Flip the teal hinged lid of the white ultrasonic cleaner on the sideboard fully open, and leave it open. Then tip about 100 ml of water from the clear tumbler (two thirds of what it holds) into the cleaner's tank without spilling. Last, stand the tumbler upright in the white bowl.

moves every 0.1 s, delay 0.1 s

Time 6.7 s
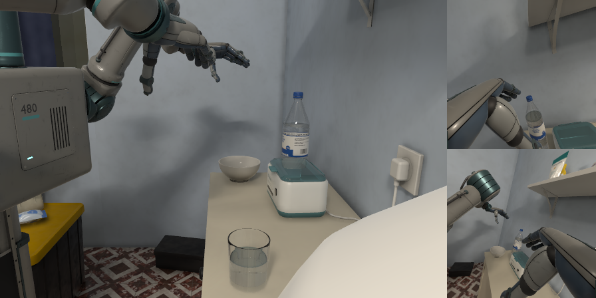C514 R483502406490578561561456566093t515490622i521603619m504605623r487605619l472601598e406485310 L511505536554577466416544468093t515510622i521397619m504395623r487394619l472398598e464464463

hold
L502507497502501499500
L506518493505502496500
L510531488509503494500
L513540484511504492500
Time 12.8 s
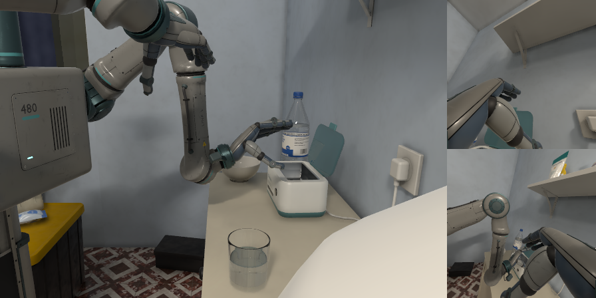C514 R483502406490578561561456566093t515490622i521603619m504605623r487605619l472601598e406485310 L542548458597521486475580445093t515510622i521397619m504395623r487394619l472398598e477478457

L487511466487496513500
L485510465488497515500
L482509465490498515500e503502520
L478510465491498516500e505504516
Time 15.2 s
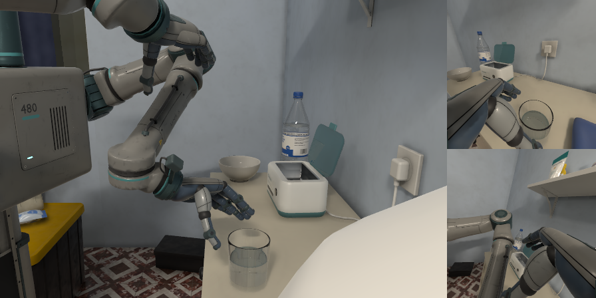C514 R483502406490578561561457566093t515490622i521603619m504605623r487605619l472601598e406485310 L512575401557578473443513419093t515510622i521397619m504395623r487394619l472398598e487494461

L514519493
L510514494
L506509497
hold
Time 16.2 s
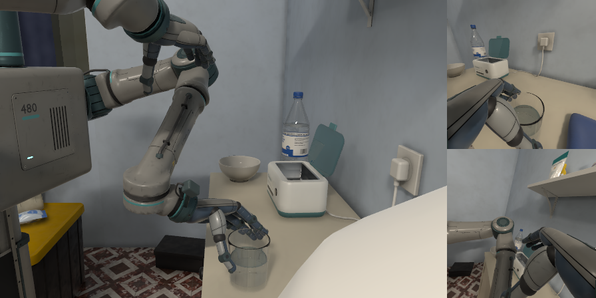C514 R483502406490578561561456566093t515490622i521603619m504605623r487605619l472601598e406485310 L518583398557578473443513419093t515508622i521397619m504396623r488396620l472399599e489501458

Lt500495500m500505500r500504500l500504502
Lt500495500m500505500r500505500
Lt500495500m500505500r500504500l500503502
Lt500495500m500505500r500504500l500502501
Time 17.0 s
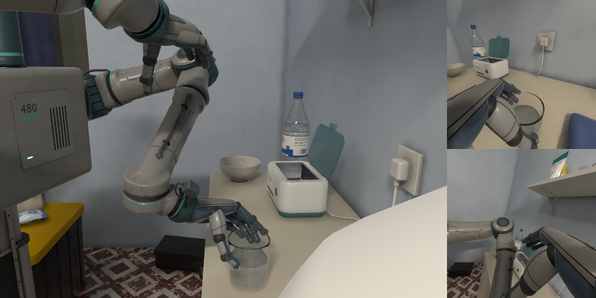C514 R483502406490578561561456566093t515490622i521603619m504605623r487605619l472601598e406485310 L518583398557578473443513419080t515497622i521396619m504408623r488407620l472407603e489501458

Lt501475498i500513503m500506499
Lt502458492i499520504m500511499
Lt503455490i499521504m500514499
L500499500t503455489i499523504m500516499r500501500l500502501
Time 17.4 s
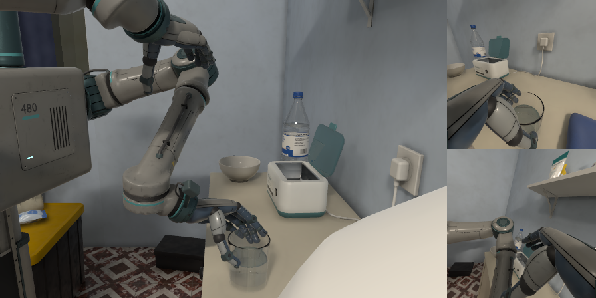C514 R483502406490578561561456566093t515490622i521603619m504605623r487605619l472601598e406485310 L518583398557578473443513419075t515494622i521400620m504409623r488407620l472407603e489501458

L501494500
L501488500
L500480500t505454487i500521503m501514498r500501500
L498476500
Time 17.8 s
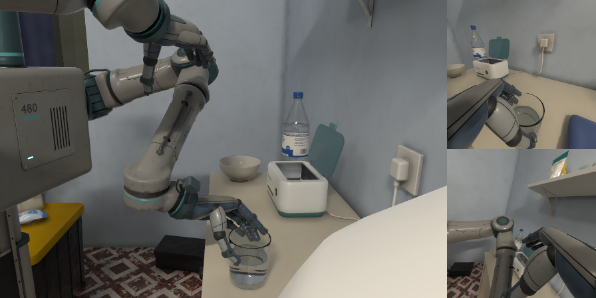C514 R483502406490578561561456566093t515490622i521603619m504605623r487605619l472601598e406485310 L518580398557578473443513419074t513495623i521401620m503411623r488408620l472409604e488500458

L499482500
hold
L500499500
Lt507454487m501515498
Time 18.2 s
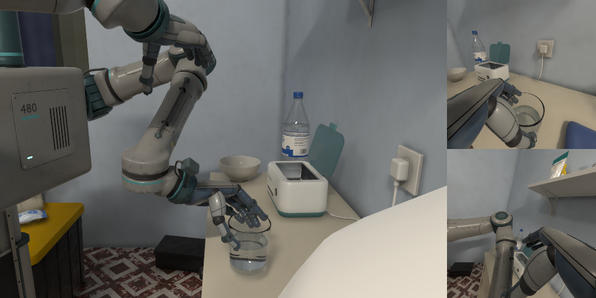C514 R483502406490578561561456566093t515490622i521603619m504605623r487605619l472601598e406485310 L518574398557578473443513419074t513494623i521401620m504410623r488409620l472409604e487495460

L500498502
L503494510
L508490520
L513485530499499500500
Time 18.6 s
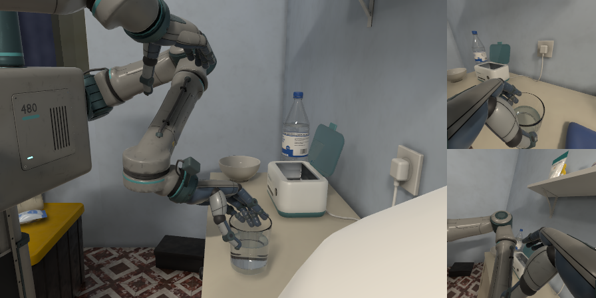C514 R483502406490578561561456566093t515490622i521603619m504605623r487605619l472601598e406485310 L519573399557578473443513419074t514494623i521401620m504410623r488409620l472409604e487495462

L515482536499498500500e498492542
L517479542
L518479544499498499500
L518478545t507454487i498521503
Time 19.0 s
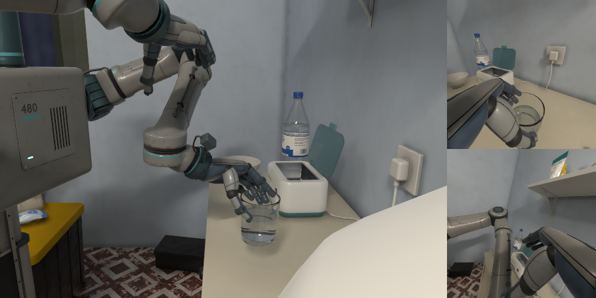C514 R483502406490578561561456566093t515490622i521603619m504605623r487605619l472601598e406485310 L524567412557578473444512418074t514494623i521401620m504410623r488409620l472409604e485491480

L519478546500498500500
L519478546500498500500
L519480546501498500500e477507548
L520483548502497500500
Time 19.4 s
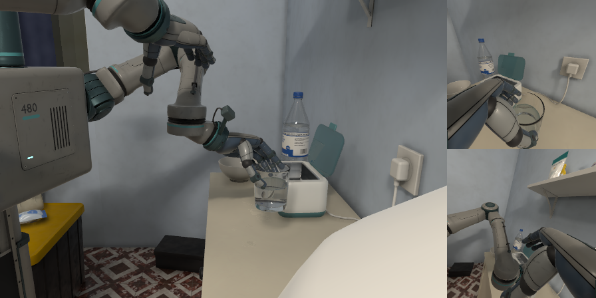C514 R483502406490578561561456566093t515490622i521603619m504605623r487605619l472601598e406485310 L532557435558577474446512416074t516494623i520400620m504410623r488409620l472409604e477489502

L520487548503497500500
L520490548505498499500
L521493549507498500500
L521496548507498500500
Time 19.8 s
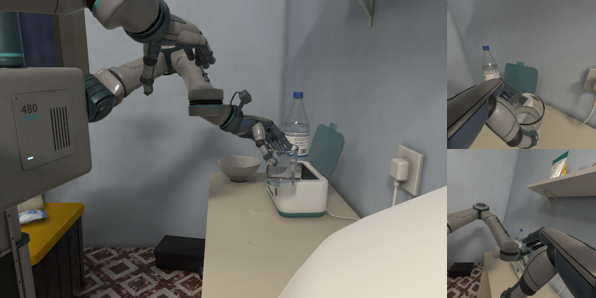C514 R483502406490578561561456566093t515490622i521603619m504605623r487605619l472601598e406485310 L541552456558578479449515416074t516494623i520400620m504410623r488409620l472409604e466494520

L521497548508498500500
L520498548508497500500t503455487i500522503e485521519
L519498546508497500500
L517499542507498500500
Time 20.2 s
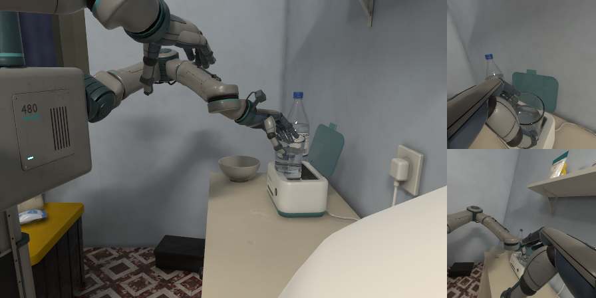C514 R483502406490578561561456566093t515490622i521603619m504605623r487605619l472601598e406485310 L549551478558581489451524416074t516494623i520400620m504410623r488409620l472409604e458502530

L515498535506499500500
L511498526505499500500
L508498519504499499500
L504498510502499499500
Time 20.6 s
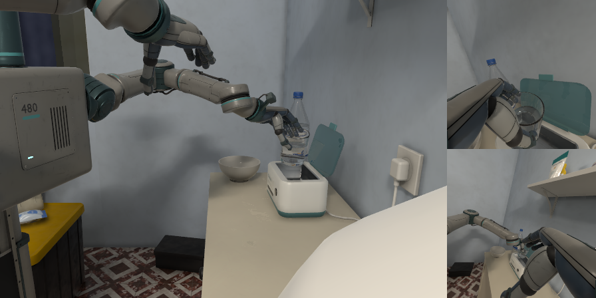C514 R483502406490578561561456566093t515490622i521603619m504605623r487605619l472601598e406485310 L556551494557582498452531418074t515494623i520401620m504410623r488409620l472409604e453509534

hold
hold
hold
hold
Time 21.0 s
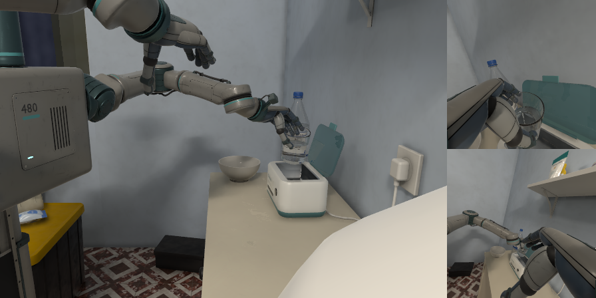C514 R483502406490578561561456566093t515490622i521603619m504605623r487605619l472601598e406485310 L557551497557582500453533418074t515494623i520401620m504410623r488409620l472409604e453510535

hold
L499498499
Lt503455487i501521503
hold
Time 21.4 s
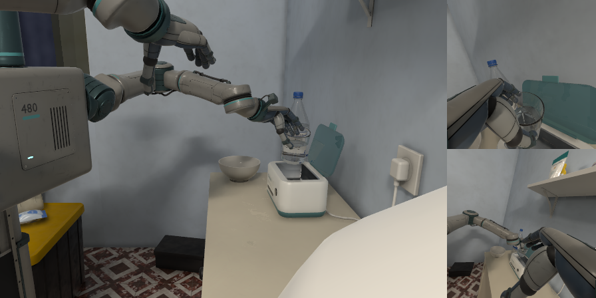C514 R483502406490578561561457566093t515490622i521603619m504605623r487605619l472601598e406485310 L557551497557582500453533418074t515494623i520401620m504410623r488409620l472409604e453510535

hold
L499497499505500501500
L498497498510500501500
L499498497513499501500
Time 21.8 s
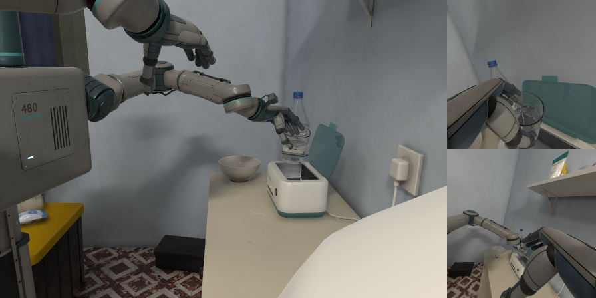C514 R483502406490578561561457566093t515490622i521603619m504605623r487605619l472601598e406485310 L557551497557582502453535419074t514493623i521401620m504409623r488409620l472409604e453509534

L499499497516499502500
L500500498517500502500
L500501498517500501500
L499502497517499501500
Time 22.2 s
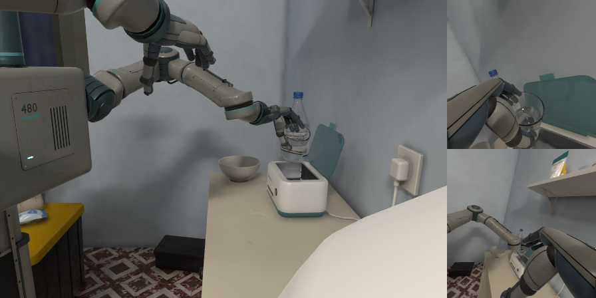C514 R483502406490578561561457566093t515490622i521603619m504605623r487605619l472601598e406485310 L556551497554581520452550428074t514494623i521401620m504409623r488409620l472409604e459499528

L499502496517499501500
L500503496516499502500e515487478
L500503496515500502500t506455487i499520503e514490478
L500503497513500501500
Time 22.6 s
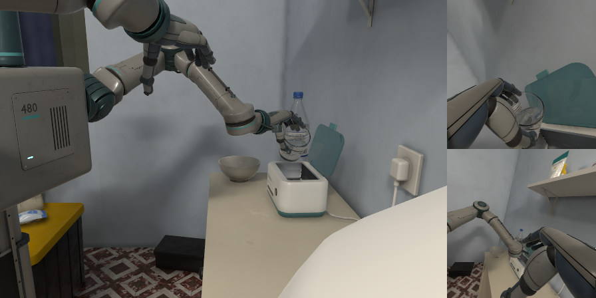C514 R483502406490578561561457566093t515490622i521603619m504605623r487605619l472601598e406485310 L556552496552575541451565442074t514494623i521401620m504410623r488409620l472409604e466491518

L499502498512499501500
L499501497510499501500
L499501497508500500500
L499502498507500500500t502456487m500516499
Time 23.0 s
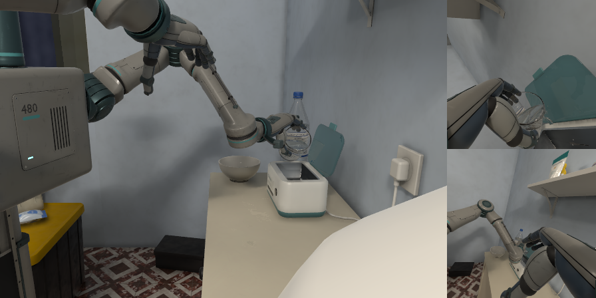C514 R483502406490578561561457566093t515490622i521603619m504605623r487605619l472601598e406485310 L556553496550568553450573454074t517494623i521400620m504410623r488409620l472409604e472487509

L500502498507500500500
L500501497507500500500
L499502497508500501500
L499502498508500501500t501456487i501521503
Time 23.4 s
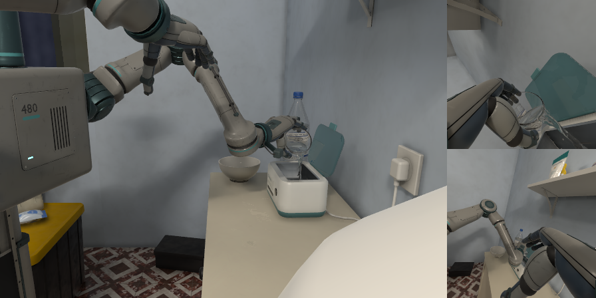C514 R483502406490578561561457566093t515490622i521603619m504605623r487605619l472601598e406485310 L557554495550562560449577462074t517494623i520400620m504410623r488409620l472409604e475486504

L500502498507500500500
L500502497507500500500
L500502497507500500500
L499503497507500500500
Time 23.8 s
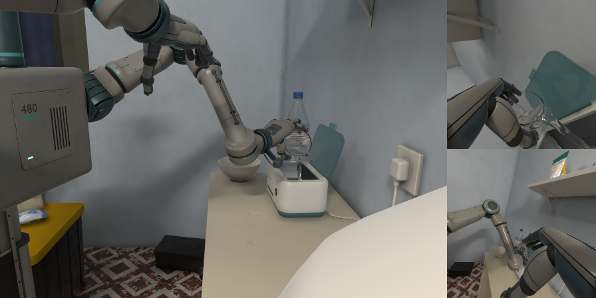C514 R483502406490578561561457566093t515490622i521603619m504605623r487605619l472601598e406485310 L557556494549556567448580470073t517494623i521400620m504410623r488409620l472409604e478486497

L499503497507500500500
L500502497507500501500t500456487
L500503498507500501500
L499503498507500500500
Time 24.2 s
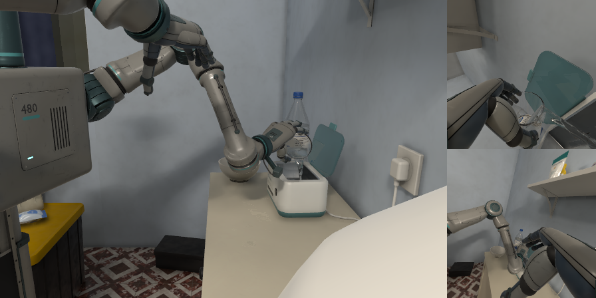C514 R483502406490578561561457566093t515490622i521603619m504605623r487605619l472601598e406485310 L557557493549550572448582479073t516493623i522400620m504410623r488409620l472409604e480486491

L499503497507500500500
L500501498505500500500
L500500499501500500500
L499496502496500500500e497500513
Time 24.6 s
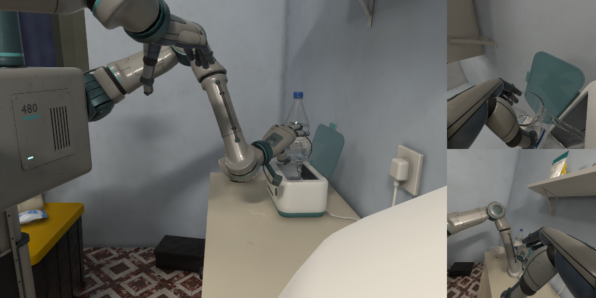C514 R483502406490578561561457566093t515490622i521603619m504605623r487605619l472601598e406485310 L557558493549543576447584486073t515493623i522400620m504410623r488409620l472409604e483487486

L499493504491500500500e492497524
L499492505487500499500
L499491505484500499500
L499490505484500499500
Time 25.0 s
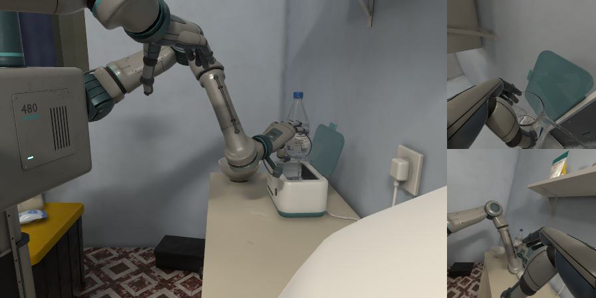C514 R483502406490578561561456566093t515490622i521603619m504605623r487605619l472601598e406485310 L557557494549550571448582478073t514493623i522400620m504410623r488409620l472409604e479486494

L499491505484500499500
L499492504483500499500t504456487i499520503
L499493504483500499500
L500493504483501498500
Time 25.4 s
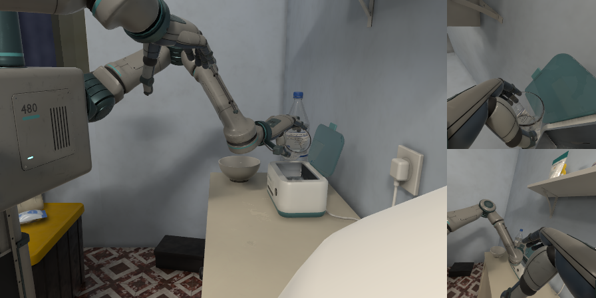C514 R483502406490578561561456566093t515490622i521603619m504605623r487605619l472601598e406485310 L556554495550567555449574455073t514493623i522400620m504410623r488409620l472409604e472487508

L500493504483501498500
L499494504484500499500
L499494503483500499500e483520527
L499495503483501499500
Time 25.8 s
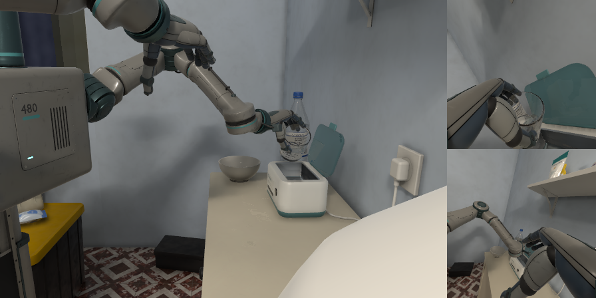C514 R483502406490578561561456566093t515490622i521603619m504605623r487605619l472601598e406485310 L556552496552576538451563440073t515493623i521400620m504410623r488409620l472409604e465492520

L499496503483501498500
L500497502483500498500
L500498501482500498500
L500499501483500498500
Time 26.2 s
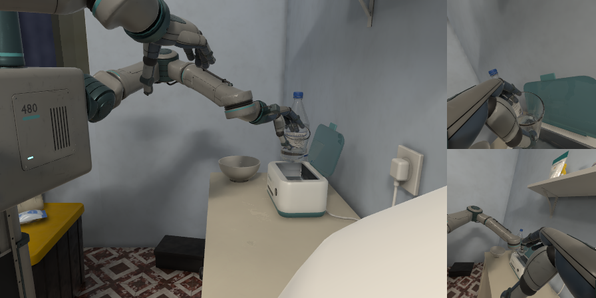C514 R483502406490578561561456566093t515490622i521603619m504605623r487605619l472601598e406485310 L556551497555583514452544424073t515493623i521400620m504410623r488409620l472409604e457502530

L499500501483501499500
L499501500483501499500e487531512
L499503500483500498500
L499504500486500498500
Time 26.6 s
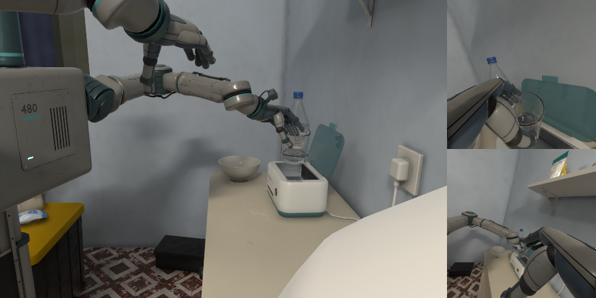C514 R483502406490578561561456566093t515490622i521603619m504605623r487605619l472601598e406485310 L556551496557582491453524415073t514493623i521400620m504410623r488409620l472409604e451514536

L500502499489500499500
hold
L500500500
L499500500500500500500
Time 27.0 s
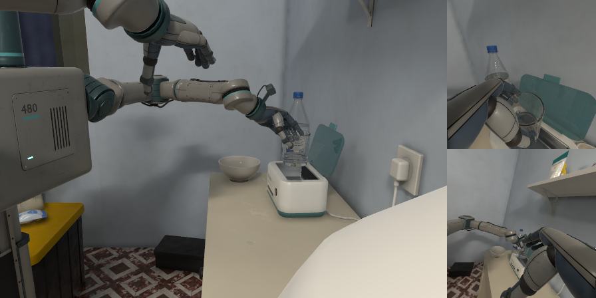C514 R483502406490578561561456566093t515490622i521603619m504605623r487605619l472601598e406485310 L556552496558578479453511412073t514493623i522400620m504409623r488409620l472409604e448520538

Lt506456487i499520503
hold
L498498501500499500500
L493498509500496500500
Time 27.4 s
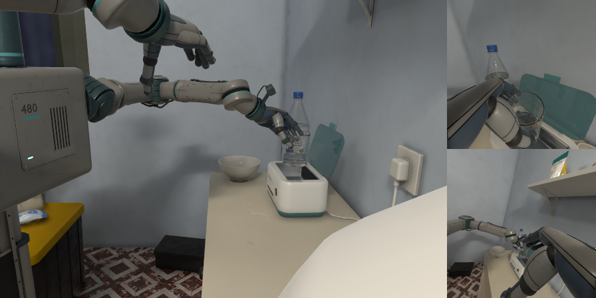C514 R483502406490578561561456566093t515490622i521603619m504605623r487605619l472601598e406485310 L556553496558578479453511412073t515493623i521400620m504410623r488409620l472409604e448521538

L486498519500492500500
L478498528499487500500
L473497534500484500500
L471497538500482500500
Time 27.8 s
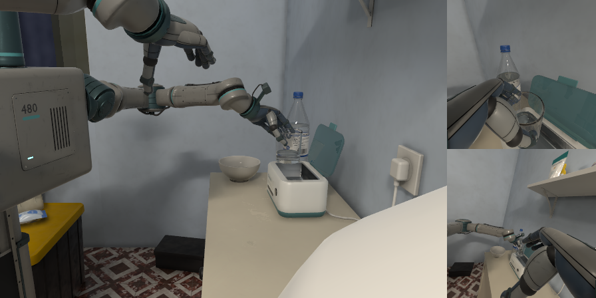C514 R483502406490578561561456566093t515490622i521603619m504605623r487605619l472601598e406485310 L550552503560578485464511407073t516493623i521400620m504410623r488409620l472409604e443530539

L470498539500481500500
L470502539500481500500
L470505539500481500500
L470510540500480500500
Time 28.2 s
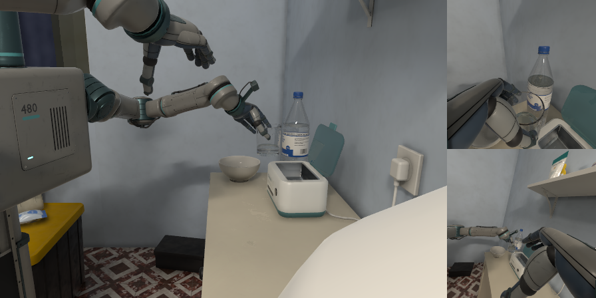C514 R483502406490578561561456566093t515490622i521603619m504605623r487605619l472601598e406485310 L537552520562578502490510401073t516493623i521400620m504410623r488409620l472409604e434540539

L470515540501480501500t503456487
L473518536501482501500
L476518532500484500500
L481514525500488500500
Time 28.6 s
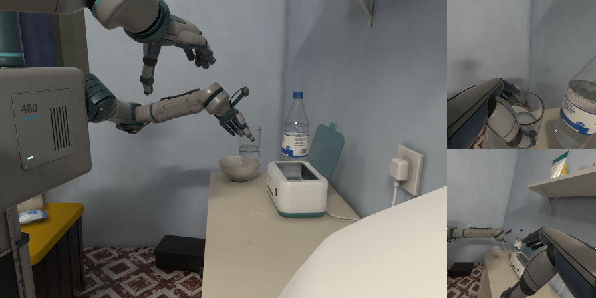C514 R483502406490578561561456566093t515490622i521603619m504605623r487605619l472601598e406485310 L525557536560578517515510402073t515493623i521400620m504409623r488409620l472409604e424544539

L487510517501491500500
L493505509501495500500
hold
hold
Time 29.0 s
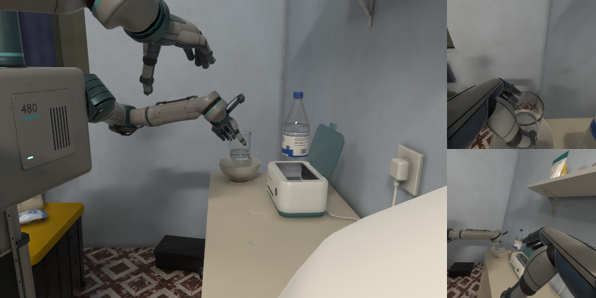C514 R483502406490578561561456566093t515490622i521603619m504605623r487605619l472601598e406485310 L518563546556578527531511406073t514493623i521400620m504409623r488409620l472409604e419545539

hold
L500509499
L500519498e498508497
L500525499
